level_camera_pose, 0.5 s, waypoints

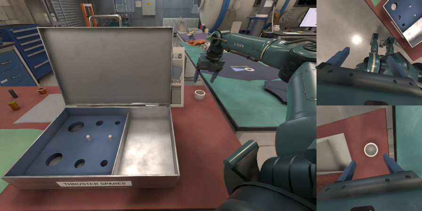R 240 304 622, -7 98 17, 100 6 5, 80. L -333 -21 -59, 0 100 0, 85 0 52, 110. Base. Head -32 37. Camera 421, 0 60 80, 100 0 0
R560576405493598517600506505080 L417495235500600500585500552110 B500500500 E500500

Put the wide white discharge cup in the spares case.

R560580406499599517600500507080
